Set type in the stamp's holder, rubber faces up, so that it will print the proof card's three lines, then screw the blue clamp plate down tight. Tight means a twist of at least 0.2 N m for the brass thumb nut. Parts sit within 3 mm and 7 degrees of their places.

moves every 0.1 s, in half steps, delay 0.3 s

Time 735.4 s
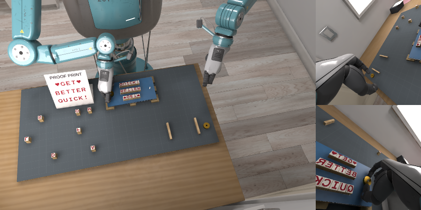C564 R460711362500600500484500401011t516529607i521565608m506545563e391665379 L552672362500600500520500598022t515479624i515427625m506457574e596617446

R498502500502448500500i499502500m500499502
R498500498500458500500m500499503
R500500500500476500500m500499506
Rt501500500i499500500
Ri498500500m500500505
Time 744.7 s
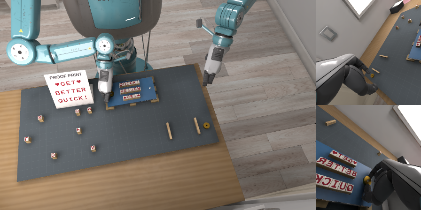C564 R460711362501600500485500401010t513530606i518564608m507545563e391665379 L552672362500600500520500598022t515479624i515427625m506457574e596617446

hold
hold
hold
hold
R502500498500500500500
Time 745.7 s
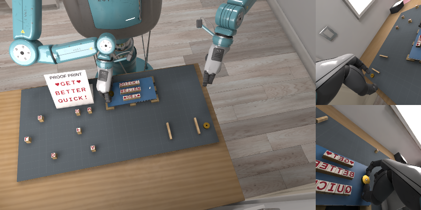C564 R459711362500600500476500403009t516530607i527563609m507545563e392666380 L552672362500600500520500598022t515479624i515427625m506457574e596617446

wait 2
Rt503516493
Rt501508496i494488493
Rt500499500i500499500
Ri501501500
Rt501498500i502502500
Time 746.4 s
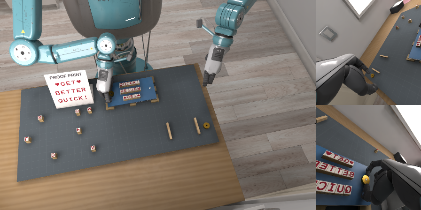C564 R459711362500600500476500403009t516530607i528563609m507545563e392666380 L552672362500600500520500598022t515479624i515427625m506457574e596617446

Rt501497501i502503500
Rt500496500i500504500m500500501
Rt500491501i496509500m500499505
Rt501494501i491510499m500498507
Rt501497499i489508498m500498508
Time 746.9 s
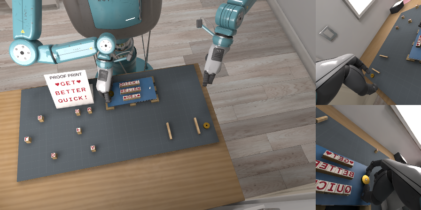C564 R459711362500600499476499403012t516528607i528565609m507545563e392666380 L552672361500600500520500598022t515479624i515427625m506457574e596617446

Ri492502499m500500506
Ri497498500m500500504
hold
Ri500498500
hold
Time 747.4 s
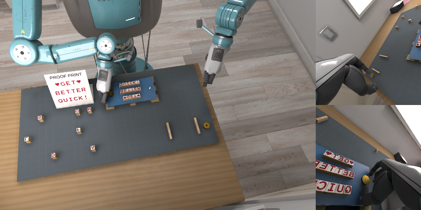C564 R459711362500600499476499403023t517522607i517576607m507543572e392666380 L552672361500600500520500598022t515479624i515427625m506457574e596617446

Rm500500501
hold
R506496499
R508492499502494500500
R506488499502478500500
R502488498500460500500
R500492498500444500500
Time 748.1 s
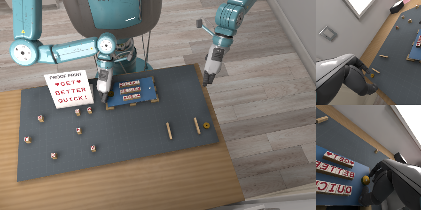C564 R459710362500600500477500403022t517522606i517573608m507543574e392666380 L552672361500600500520500598022t515479624i515427625m506457574e596617446

R500496498500434500500e439458485
R500500498500440500500
R500502500502454498500
R500506500502474498500
R498512500
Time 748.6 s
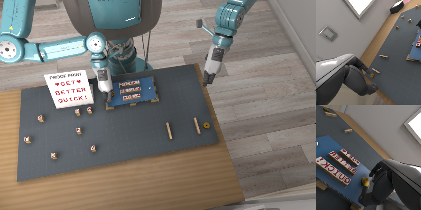C564 R460708362499600499521499402022t517522606i517573608m507543574e383660377 L552672361500600500520500598022t515479624i515427625m506457574e596617446

R500514500
R500510500500500500500
hold
hold
hold
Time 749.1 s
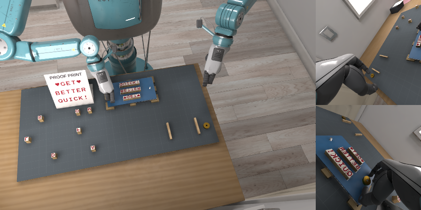C564 R460710362500600500536500407022t517522606i517573608m507543574e377657377 L552672361500600500520500598022t515479624i515427625m506457574e596617446

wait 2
Rt500503500i500497500
Rt501505500i501495500
Ri501495500
Rt500503500i500495500
Ri500495500
Rt500501500i500498500
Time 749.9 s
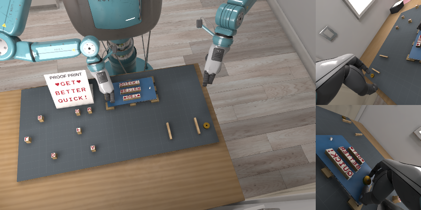C564 R460711362500600500536500407017t517525606i517569608m507543574e377657377 L552672361500600500520500598022t515479624i515427625m506457574e596617446

Rt500502500i500501500
Rt501503500
Rt500504500
hold
Rt500499500i500499500
Rt501502498i501495498m500500498
Rt501504498i501493498m500500497
Rm500500497
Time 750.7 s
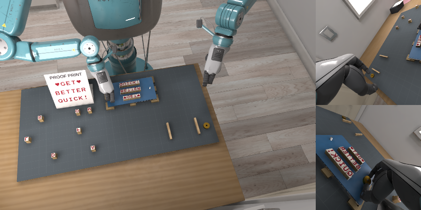C564 R460711362500600500536500407010t517530607i517568608m507543574e377657377 L552672361500600500520500598022t515479624i515427625m506457574e596617446

Rt500505498i501495498m500500497
Ri501495498m500500497
Rt500506498i501494498m500500497
Rm500500497
Rm500500497
Ri501493497m500500497
R500504500500506500500t501508497i502491496m500500497
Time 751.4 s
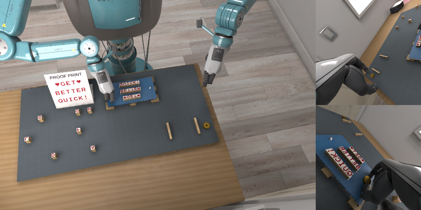C564 R460711362500600500536500407009t518530606i517566608m507543569e377657377 L552672361500600500520500598022t515479624i515427625m506457574e596617446

R500508500500514500500t501509496m500500497
R500510500500520500500t501510496i502490496m500501498
R502510502500520500500t502512495i502489495
R500510502500522502500t503514495i502487494m500501499
R500510500500522502500t503515494i502485493e522512501
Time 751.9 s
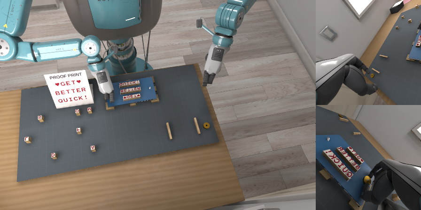C564 R460711362500600500530500405010t517530606i518565608m507543564e378658377 L552672362500600500520500598022t515479624i515427625m506457574e596617446

R500508500500522500500t505517493i503484492e522512501
R500508500500522500500e522514503
R500508500500522500500
R502508500500522502500i501483491
R502508500500522502500
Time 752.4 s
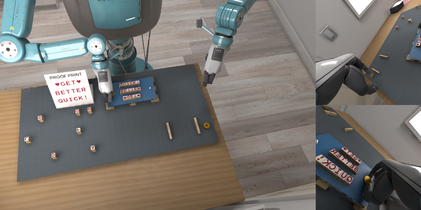C564 R460711362501600500512500401010t514530605i519565608m507545563e383661378 L552672362500600500520500598022t515479624i515427625m506457574e596617446

R502508500500522500500
R500508500500522500500
R500508500502522502500t509517493
R502508500502518502500
hold
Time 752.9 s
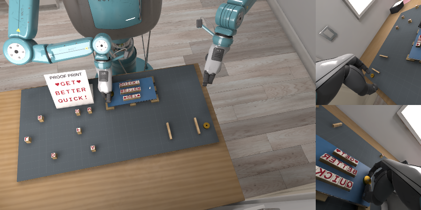C564 R460711362501600500493500400009t513531605i520565608m507545563e388665379 L552672362500600500520500598022t515479624i515427625m506457574e596617446

hold
R500504500t507513495i499488494
R498500500500500500500t502504499i499496499
R498498500t500499500i501500500
R500498500500498500500t499498500i501501500
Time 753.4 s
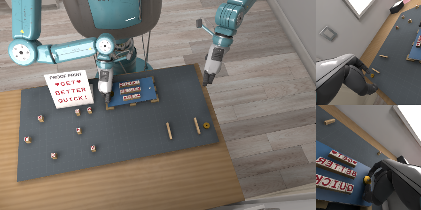C564 R460711362500600500484500401009t512531606i520564607m507545563e391666380 L552672362500600500520500598022t515479624i515427625m506457574e596617446

R500500500500486500500t499497500i501502500
R500500498500468500500t500497500i501503500e471478488
R500500498500452500500t500497500i501503500
R500500498500444500500i500502500m500500501
R500500500500450500500t503498500i498501499m500499505
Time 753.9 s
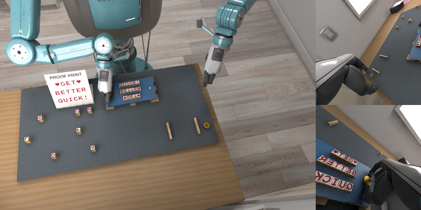C564 R460711362500600500492500400012t512528606i520566608m507545563e390666379 L552672361500600500520500598022t515479624i515427625m506457574e596617446

R500500500500460500500i498500500m500498507
R498500498500476500500t504499501i498500500m500499507e479478495
Ri498500500m500500506
R500500500m500501504
Rt501500500
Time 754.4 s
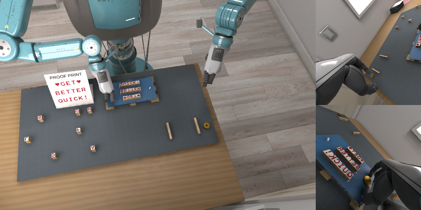C564 R460711362500600500533500406016t514525606i519569608m507543568e379659377 L552672361500600500520500598022t515479624i515427625m506457574e596617446

Rm500500502
hold
hold
hold
R502500498
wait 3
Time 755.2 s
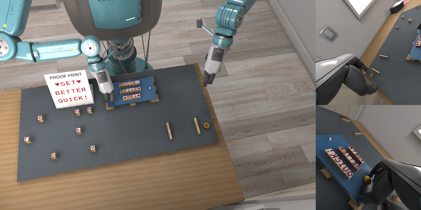C564 R460711362500600500535500406016t517525607i517569607m507543574e378657377 L552672361500600500520500598022t515479624i515427625m506457574e596617446

Rt501505500i501495500
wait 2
Rt500500499i499500500
Rt500502498i500496498m500500499
Rt500507497i501491496m500500497
Rt501511495i502487494
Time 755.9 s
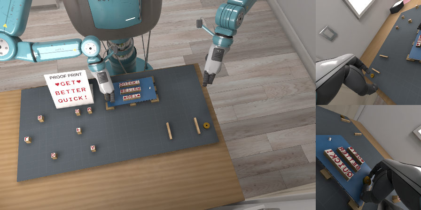C564 R460711362500600500535500406012t517528607i517566608m507543574e378657376 L552672361500600500520500598022t515479624i515427625m506457574e596617446

Ri502489495m500500497
Rt501512495i502487494m500500497
Rm500500497
Rm500500497
Rm500500497
hold
Rt501514494i503485493m500500497
R500506502500508500500t502516493i504483491m500500497
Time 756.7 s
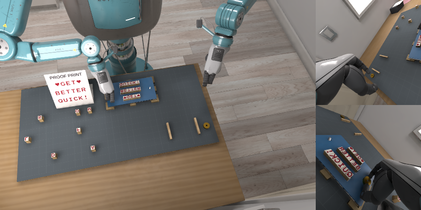C564 R460711362500600500535500406010t517529606i518564608m507543568e378657376 L552672361500600500520500598022t515479624i515427625m506457574e596617446

R502510502500516500500
R504510503500520500500t501517492i501482490m500501498
R504510503500522500500
R502510500500522500500
R502508500500522500500t505516493
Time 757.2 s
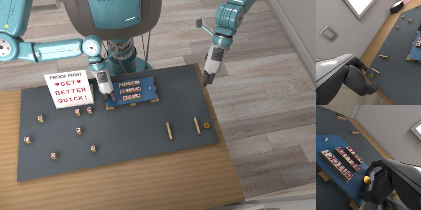C564 R460711362500600500528500404009t517529606i527563608m507543564e379658377 L551672362500600500520500598022t515479624i515427625m506457574e596617446

R502508500500520502500
R502510498500520502500
R502510498500522500500t507515493i491484489m500501500
R502510498500522500500t508515493e522512501
R498510498500524502500t510515492i493483488
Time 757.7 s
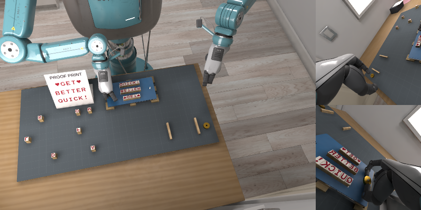C564 R460711362500600500509500400007t514531606i530562608m507544563e384662378 L552672362500600500520500598022t515479624i515427625m506457574e596617446

R488508496499524504500i499483489
R486508498500518502500i500484490
R484508498501514504500t501515492i501484491
R483506506502510502500t497511495i503485493
R483506506500510502500
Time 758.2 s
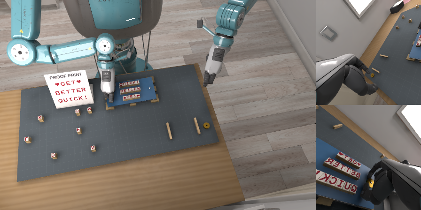C564 R463711362502600499491500400005t521534605i519561607m507545563e390665379 L552672362500600500520500598022t515479624i515427625m506457574e596617446

R483506504502510502500t496509496i501485492
R482508510502508502500t498503500
Rt498503499
hold
hold
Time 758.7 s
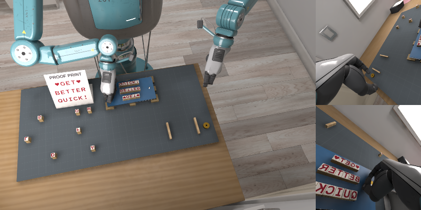C564 R463711361501600500483500401000t522545600i519557607m507545563e393666379 L552672361500600500520500598022t515479624i515427625m506457574e596617446

R498500502500500500500
hold
Rt498508498i503484491
R495500503
R500500500
Rt499510495i503484490
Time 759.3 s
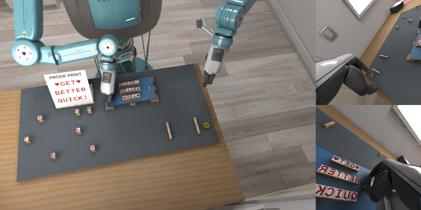C564 R463711360502600500482500402000t521544601i519555606m507545563e394667379 L551672361500600500520500598022t515479624i515427625m506457574e596617446

Rt499511494i503484490
Rt500511493
hold
R500500500t500511492i503486490
hold
Rt500510492i503487490
hold
Rt500508493i503490492
Rt499498499i501501497m500500502
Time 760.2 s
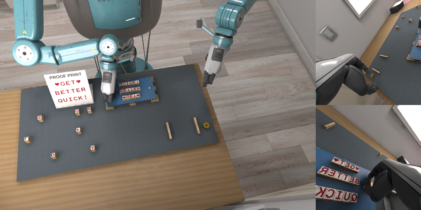C564 R463710360501600499482500402000t520543603i519552606m507545563e394666379 L552672361500600500520500598022t515479624i515427625m506457574e596617446

Rt497482502i498517502m500499505
Rt497475503i498521502m500497508
Ri497520503m500498508
Rt497486502m500500506
Rt499497501i499503500
Rt500501500
hold
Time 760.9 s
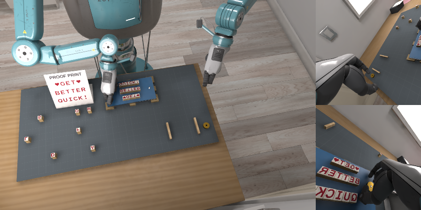C564 R463710360501600499482500402021t518521605i517571608m507543571e394666379 L552672361500600500520500598022t515479624i515427625m506457574e596617446

Rt500502500i500499500
hold
Ri500499500
Rt500501500
Ri500499500
Rt500501500
hold
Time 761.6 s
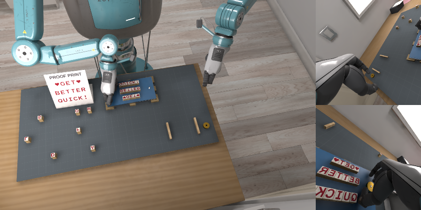C564 R463710360501600499482500402023t517520606i516573608m507544574e394666379 L552672361500600500520500598022t515479624i515427625m506457574e596617446

hold
R489498506
R478494513502498502500
R482490512502484502500
R493490503500468502500
R500492498500452502500
R500498498502444500500
R500500500502448500500e451464489
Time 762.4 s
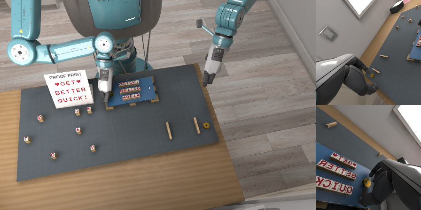C564 R460709362501600500490500400022t517521606i516573608m507544574e391666379 L552672362500600500520500598022t515479624i515427625m506457574e596617446

R500502500500458500500
R500506500500476500500
R500512500
R500512498
R500510500500500498500
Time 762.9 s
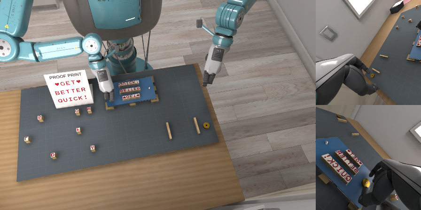C564 R460708362500600500532500405022t517521606i516573608m507544574e380658377 L552672361500600500520500598022t515479624i515427625m506457574e596617446

hold
hold
hold
hold
hold
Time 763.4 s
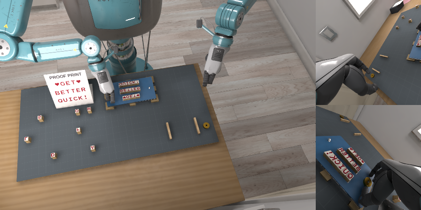C564 R460711362500600500533500406022t517521606i516573608m507544574e378658377 L552672361500600500520500598022t515479624i515427625m506457574e596617446

R498500500
R494500501
Ri500499499
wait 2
Rt500503500i500498501
Rt501505500i501496501
Ri501496501
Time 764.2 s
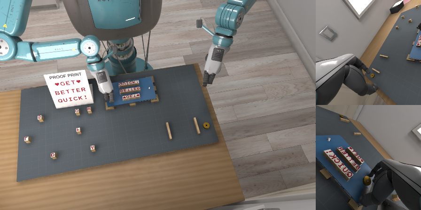C564 R459711362500600500533500406022t517521606i517572607m507544574e378658378 L552672361500600500520500598022t515479624i515427625m506457574e596617446

Ri501495500
Rt500502500i500495500
Ri500495500
Rt500502500i500500499
Rt500503500i500501499
Rt500504500
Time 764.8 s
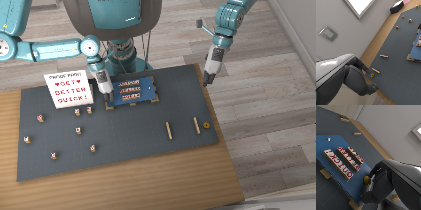C564 R460711362500600500533500406014t517526606i518566608m507544574e378658378 L552672361500600500520500598022t515479624i515427625m506457574e596617446

Rt500501499i500496499
Rt500504497i501491497m500500497
Rt501507497i502489496
Rt501507497m500500497
Rt501509497i502490496m500500497
Rm500500497
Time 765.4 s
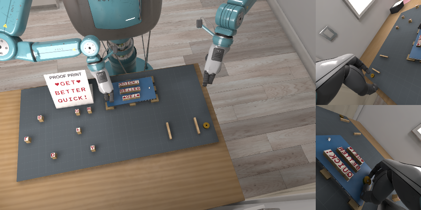C564 R460711362500600500533500406010t517529606i517565607m507544573e378658378 L552672361500600500520500598022t515479624i515427625m506457574e596617446

Rt501509496m500500497
Ri502489495m500500497
Rm500500497
R502504502500504500500t501512495i502487494m500500497
R502508502500514500500t502515493i503484492m500500497
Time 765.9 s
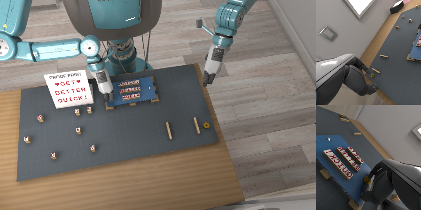C564 R459711362500600500533500406010t517529606i518564608m507544568e378658378 L552672361500600500520500598022t515479624i515427625m506457574e596617446

R502510502500520500500t502516492i503483491m500501498
R500510502500522500500t503517492
R500510500500522502500m500501499
R500510500500522502500
R500510500500520502500
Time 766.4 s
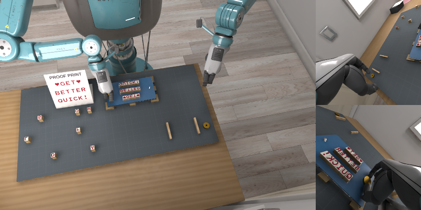C564 R460711362501600500526500403010t516529606i518565608m507544563e379660378 L552672362500600500520500598022t515479624i515427625m506457574e596617446

R500510500500514502500e514506498
R500510500500510502500
R498510500500508500500
R498510500500508500500
R500510500500510502500
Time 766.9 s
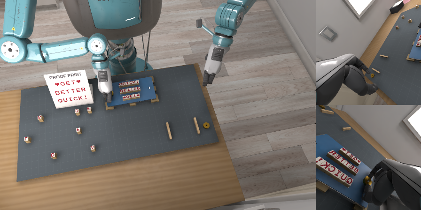C564 R460711362501600500510500400010t513530606i518565608m507545563e384663379 L552672362500600500520500598022t515479624i515427625m506457574e596617446

R500510500500510502500
R500510500500508502500t508516493
R498510500500508502500
R500510500502508500500
R500508498502508500500
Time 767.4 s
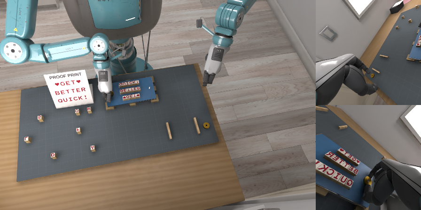C564 R460711362501600500503500400010t512530606i518565608m507545563e386664379 L552672362500600500520500598022t515479624i515427625m506457574e596617446

R500508498500510502500
R500508500500512502500t509516493
R502508500500518500500
R502508498500522500500
R502508498498522500500
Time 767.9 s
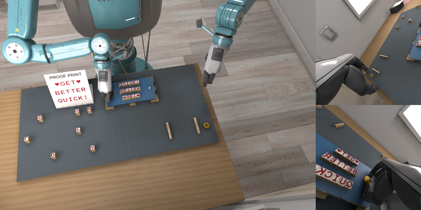C564 R460711362500600500497500400010t513530606i518564608m507545563e387665379 L552672362500600500520500598022t515479624i515427625m506457574e596617446

R502508500500518502500
R502508500500510502500
Rt510517492
hold
R500500500500500500500
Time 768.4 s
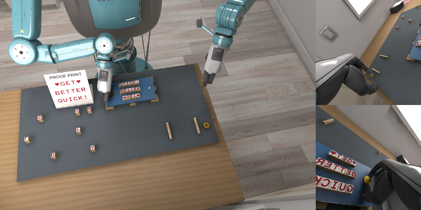C564 R459711362500600500482500402010t513530606i518564608m507545563e391667381 L552672362500600500520500598022t515479624i515427625m506457574e596617446

hold
hold
hold
hold
Rt506510496i501491496
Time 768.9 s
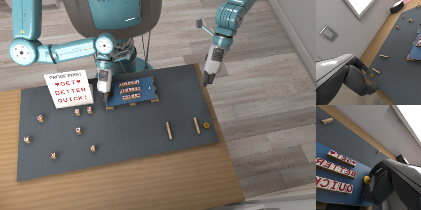C564 R459711362500600500482500402010t514530606i518564608m507545563e391667381 L552672361500600500520500598022t515479624i515427625m506457574e596617446

Rt500501500i500499500
Rt500499500i500501500
Rt500498500i500502500
Rt501497500i500502500
Rt501497500i500502500
Rt501492501i499508500m500499504
Rt501494501i498509500m500499506
Rt502496500i498508500
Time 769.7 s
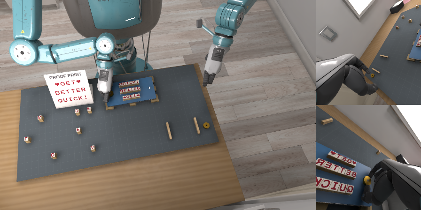C564 R459711362500600500481500402012t514528606i518566608m507545563e391668381 L552672362500600500520500598022t515479624i515427625m506457574e596617446

Ri498505500m500500506
Rt502499500m500500506
Rt501500500i499501500
Ri499500500
R500500498t500503499i500499499
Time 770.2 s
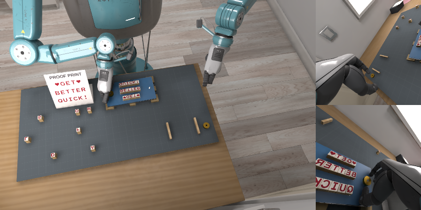C564 R459711362500600500481500402023t516521607i516575607m507544569e391668381 L552672361500600500520500598022t515479624i515427625m506457574e596617446

R500498498t500506499i500495499m500500498
R500496500t500509498i501492498m500500497
Rt501508498i501492498m500500497
R500498500t500495501i500501501m499499502
Rt500492501
